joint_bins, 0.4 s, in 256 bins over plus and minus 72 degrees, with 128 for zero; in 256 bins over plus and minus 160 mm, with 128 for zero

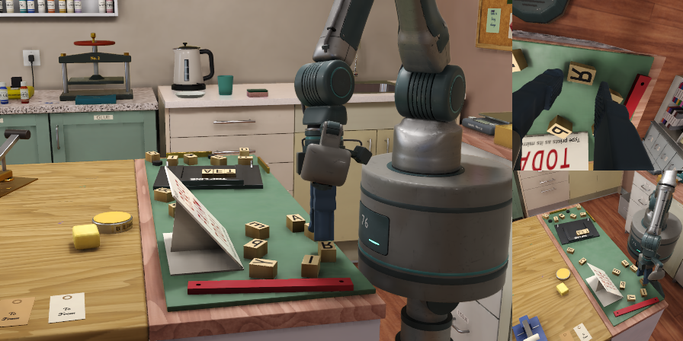R joints -36 26 120 16 26 37, 413 318 63, 6 19 -98, 25 95 19, 48. Torso joints 221. Base. Camera 817 1267 429, -28 -93 -24, -96 29 0

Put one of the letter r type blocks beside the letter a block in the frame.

128 130 129 130 125 126 136 128 128 128 128
